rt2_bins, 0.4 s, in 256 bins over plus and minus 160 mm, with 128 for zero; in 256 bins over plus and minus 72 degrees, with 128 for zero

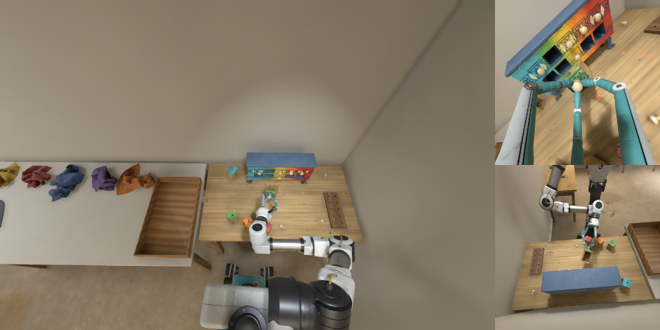R 516 -89 983, 84 -21 -50, -54 -34 -77, 16, tips 0 -15 198, 12 7 199, -13 8 199. Base. Camera 44 -1 2040, 54 4 -84, 8 -100 0

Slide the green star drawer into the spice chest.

0 147 128 129 136 92 142 252 128 128 128 127 127 127 128 127 127 128 128 128
